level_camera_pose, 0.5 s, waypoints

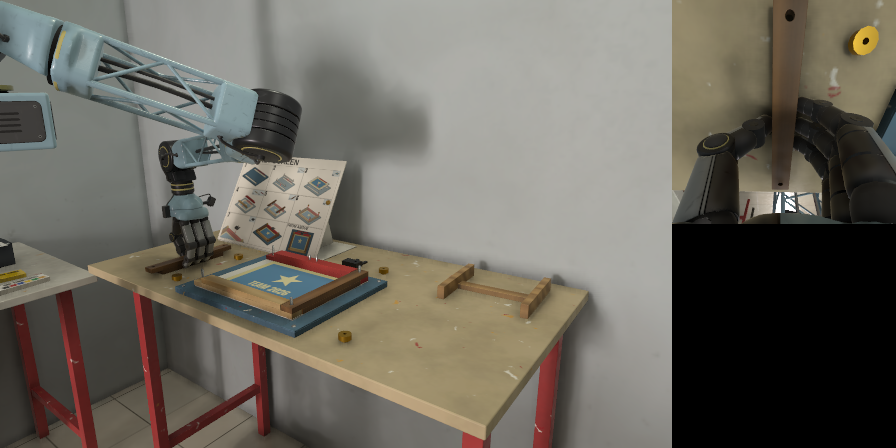R -414 408 1287, 1 100 -1, 78 -1 -63, 24, tips 0 -25 176, 30 22 179, 0 22 178, -30 22 178. Camera 433, -1 25 97, 100 2 0
R396602572501600499578499437024t500500500i500500500m500500500r500500500

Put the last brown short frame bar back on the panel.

R397599572501600500578499437009t500530485i500482493m500484494r500482493
